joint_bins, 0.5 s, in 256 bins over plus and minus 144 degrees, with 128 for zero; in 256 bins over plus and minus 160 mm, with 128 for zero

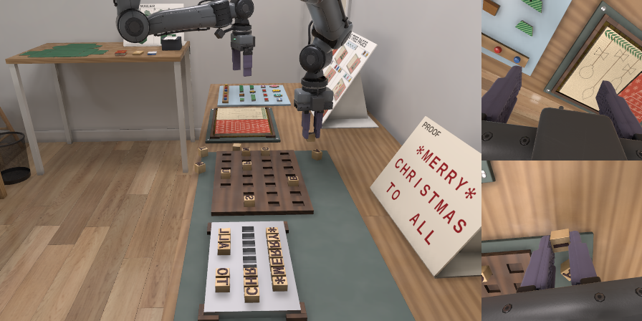R joints 51 33 -89 79 -62 -27 -127, 430 -194 58, 1 0 -100, 97 -26 1, 21. L joints -6 1 -2 107 3 -101 -1, 395 242 148, 0 0 -100, 0 -100 0, 94. Torso joints 695. Base. Camera -122 -1081 465, 32 84 -43, 93 -36 -1

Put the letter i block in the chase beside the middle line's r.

121 144 135 145 127 124 158 33 128 128 128 128 128 128 128 255 128 128 128 128
